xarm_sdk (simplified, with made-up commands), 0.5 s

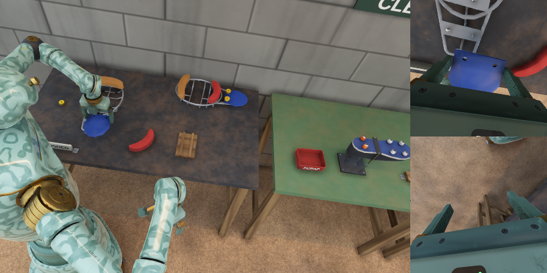R 339 -378 205, 0 1 -100, -1 100 1, 110. L 368 197 135, -1 0 -100, 70 -71 -1, 101. Base. Camera 112 -686 1218, 43 40 -81, 78 -62 11
right.set_servo_cartesian([339.0, -378.3, 205.5, 179.7, -0.2, -179.6])
right.set_gripper_position(850)
left.set_servo_cartesian([368.0, 196.7, 135.0, -179.3, 0.4, 44.5])
left.set_gripper_position(782)
base.move(0.0, 0.0, 0.0)

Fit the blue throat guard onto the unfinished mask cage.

right.set_servo_cartesian([338.7, -378.2, 205.6, 179.7, -0.2, -179.6])
left.set_servo_cartesian([354.5, 257.8, 113.1, -179.3, 0.5, 45.2])
left.set_gripper_position(744)
base.move(-0.1, 0.0, 0.0)
